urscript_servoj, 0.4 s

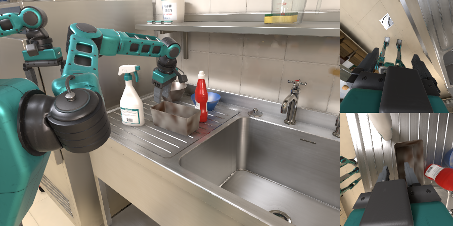R joints 111 -14 113 78 86 79 67, 564 -361 432, 28 19 -94, 78 -62 11, 44. L joints 110 11 -84 86 109 -101 79, 409 -14 537, 0 0 -100, 0 -100 0, 94. Torso joints 229. Camera -338 -377 755, 92 -1 -40, -3 -100 -4
servoj([1.9383, -0.2498, 1.9768, 1.3551, 1.4961, 1.3777, 1.1673]) # right
rq_move(135) # right
servoj([1.9127, 0.1900, -1.4579, 1.5096, 1.9024, -1.7610, 1.3719]) # left
rq_move(0) # left
set_torso([0.229])

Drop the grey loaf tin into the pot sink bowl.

servoj([1.8936, -0.2633, 1.9638, 1.4203, 1.5072, 1.3082, 1.1374]) # right
